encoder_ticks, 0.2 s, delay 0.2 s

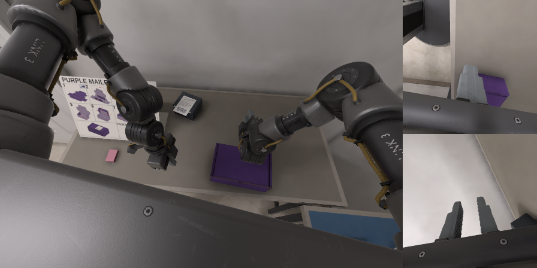R joints 83 -1 -146 99 -29 -90 101, 588 -80 964, 96 10 -25, -27 26 -93, 24. L joints 100 20 -143 141 -33 -32 101, 302 169 972, 1 -21 -98, 100 4 0, 0. Torso joints 872. Base. Camera 115 16 1551, 49 12 -86, 24 -97 0
2988,2038,383,3177,1721,1018,3194,24,3189,2271,418,3654,1670,1687,3192,0,872,0,0,2048

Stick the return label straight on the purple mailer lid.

2987,2038,386,3176,1720,1018,3191,24,3188,2275,418,3654,1671,1687,3187,0,872,0,0,2061
